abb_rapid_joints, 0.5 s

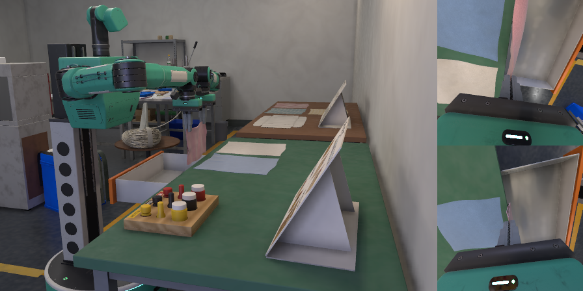R joints 97 31 -95 117 -85 86 -4, 475 -71 955, 0 0 -100, -100 1 0, 2. L joints 83 38 -79 121 89 -99 -9, 471 126 954, 0 0 -100, -100 1 0, 2. Torso joints 585. Base. Camera 1061 -1606 1250, -28 93 -22, 96 28 -2
T_ROB_R: MoveAbsJ [97.3,30.9,-95.1,116.9,-85.4,86.0,-3.8], vmax, fine, tool0;
T_ROB_R: g_MoveTo 2.5;
T_ROB_L: MoveAbsJ [82.9,38.5,-78.7,120.7,88.6,-99.0,-9.3], vmax, fine, tool0;
T_ROB_L: g_MoveTo 2.4;
Set_torso [585.2];
Set_base [0.0,0.0,0.0];

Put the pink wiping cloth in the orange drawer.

T_ROB_R: MoveAbsJ [91.9,29.8,-98.8,117.2,-92.5,82.3,-2.0], vmax, fine, tool0;
T_ROB_R: g_MoveTo 3.3;
T_ROB_L: MoveAbsJ [77.2,39.8,-82.3,121.7,81.4,-95.0,-9.9], vmax, fine, tool0;
T_ROB_L: g_MoveTo 3.2;
Set_base [-0.1,0.0,0.0];
